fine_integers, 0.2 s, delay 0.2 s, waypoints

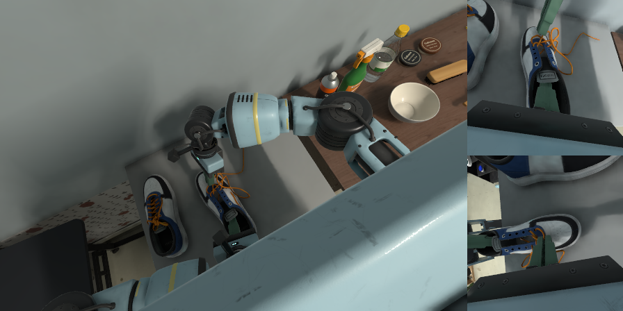R 520 -11 91, -32 33 -89, 94 5 -32, 3. L 377 5 89, 65 -23 -72, -31 -95 2, 0. Base. Camera 307 -37 744, 33 -11 -94, -59 -80 -11
51959,-1060,9147,-18905,-18715,-93,293,37729,452,8913,27599,-4293,11082,0,0,0,0

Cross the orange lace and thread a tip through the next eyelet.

51957,-1055,9115,-18908,-18714,-84,1293,37779,447,8897,27600,-4294,11081,14,3,71,6
